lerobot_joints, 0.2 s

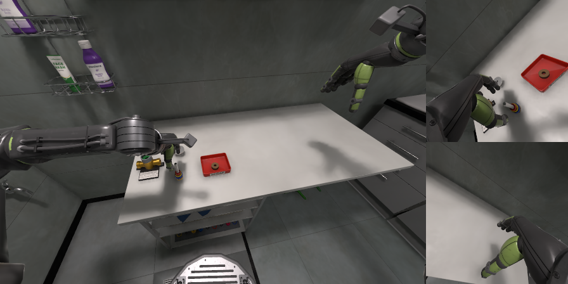R joints 101 66 -59 98 -99 98 -151, 474 -365 306, 0 0 -100, 100 0 0, 96, tips 15 -12 123, 21 106 124, 4 106 125, -13 107 122, -28 104 102. L joints 95 47 -89 131 58 -87 84, 425 129 109, 1 1 -100, -100 2 -1, 60, tips 15 -9 125, 24 -84 126, 7 -84 126, -10 -40 66, -21 -39 59. Torso joints 303. Camera 104 -3 492, 72 -1 -69, -2 -100 0
{"right_j1.pos": 100.8, "right_j2.pos": 65.9, "right_j3.pos": -59.1, "right_j4.pos": 98.3, "right_j5.pos": -99.4, "right_j6.pos": 98.1, "right_j7.pos": -151.1, "right_grip.pos": 100, "right_thumb_x.pos": 14.9, "right_thumb_y.pos": -12.0, "right_thumb_z.pos": 123.1, "right_index_x.pos": 21.1, "right_index_y.pos": 105.6, "right_index_z.pos": 124.2, "right_middle_x.pos": 4.0, "right_middle_y.pos": 106.3, "right_middle_z.pos": 125.3, "right_ring_x.pos": -12.5, "right_ring_y.pos": 106.7, "right_ring_z.pos": 121.6, "right_little_x.pos": -28.1, "right_little_y.pos": 104.4, "right_little_z.pos": 102.2, "left_j1.pos": 94.7, "left_j2.pos": 46.6, "left_j3.pos": -89.1, "left_j4.pos": 131.4, "left_j5.pos": 58.0, "left_j6.pos": -87.2, "left_j7.pos": 84.1, "left_grip.pos": 63, "left_thumb_x.pos": 15.0, "left_thumb_y.pos": -9.1, "left_thumb_z.pos": 124.5, "left_index_x.pos": 24.1, "left_index_y.pos": -84.5, "left_index_z.pos": 125.7, "left_middle_x.pos": 6.5, "left_middle_y.pos": -84.2, "left_middle_z.pos": 125.8, "left_ring_x.pos": -10.1, "left_ring_y.pos": -40.0, "left_ring_z.pos": 65.9, "left_little_x.pos": -21.2, "left_little_y.pos": -39.2, "left_little_z.pos": 59.4, "t1.pos": 303.2}

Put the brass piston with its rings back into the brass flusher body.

{"right_j1.pos": 100.8, "right_j2.pos": 66.0, "right_j3.pos": -59.1, "right_j4.pos": 98.4, "right_j5.pos": -99.4, "right_j6.pos": 98.1, "right_j7.pos": -151.1, "right_grip.pos": 100, "right_thumb_x.pos": 14.9, "right_thumb_y.pos": -12.0, "right_thumb_z.pos": 123.1, "right_index_x.pos": 21.1, "right_index_y.pos": 105.6, "right_index_z.pos": 124.3, "right_middle_x.pos": 3.9, "right_middle_y.pos": 106.3, "right_middle_z.pos": 125.3, "right_ring_x.pos": -12.6, "right_ring_y.pos": 106.7, "right_ring_z.pos": 121.6, "right_little_x.pos": -28.2, "right_little_y.pos": 104.3, "right_little_z.pos": 102.2, "left_j1.pos": 94.6, "left_j2.pos": 45.1, "left_j3.pos": -88.9, "left_j4.pos": 131.5, "left_j5.pos": 58.1, "left_j6.pos": -88.2, "left_j7.pos": 85.4, "left_grip.pos": 63, "left_thumb_x.pos": 15.2, "left_thumb_y.pos": -8.6, "left_thumb_z.pos": 124.4, "left_index_x.pos": 24.1, "left_index_y.pos": -84.6, "left_index_z.pos": 125.7, "left_middle_x.pos": 6.5, "left_middle_y.pos": -84.2, "left_middle_z.pos": 125.9, "left_ring_x.pos": -10.2, "left_ring_y.pos": -40.1, "left_ring_z.pos": 65.1, "left_little_x.pos": -21.5, "left_little_y.pos": -39.2, "left_little_z.pos": 58.8, "t1.pos": 303.2}
